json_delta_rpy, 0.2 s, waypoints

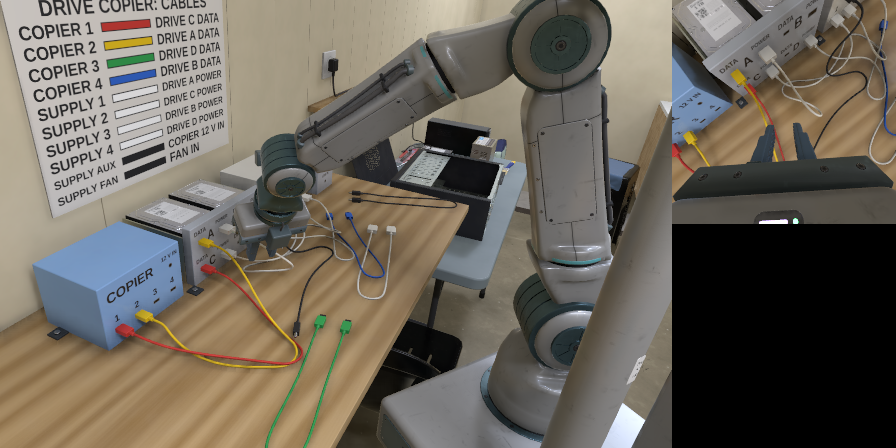R 428 312 110, 48 0 -88, 0 -100 0, 26. Base. Camera -248 565 548, 76 -45 -47, -48 -88 6

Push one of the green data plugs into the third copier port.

{"arm": {"position": {"x": -25.4, "y": -16.5, "z": -8.7}, "rotation": {"roll": -0.2, "pitch": 0.5, "yaw": -10.0}}, "base": {"forward": -0.1, "left": 0.0, "turn_left": 0.0}}
